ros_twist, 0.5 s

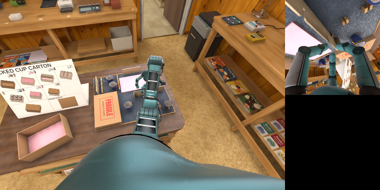R 567 -115 84, -1 50 -86, -51 74 43, 23, tips 0 -20 152, 17 10 152, -17 10 152. Base. Camera 99 -16 729, 54 -12 -83, -23 -97 0

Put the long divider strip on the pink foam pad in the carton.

twist: {linear: {x: 0.000, y: 0.000, z: -0.043}, angular: {x: 0.00, y: 0.00, z: 0.00}}
gripper: {position: 0.024}
thumb: {thumb_x: 0.000, thumb_y: 0.000, thumb_z: 0.000}
index: {index_x: 0.000, index_y: 0.000, index_z: 0.000}
middle: {middle_x: 0.000, middle_y: 0.000, middle_z: 0.000}
cmd_vel: {linear: {x: 0.000, y: 0.000}, angular: {z: 0.000}}
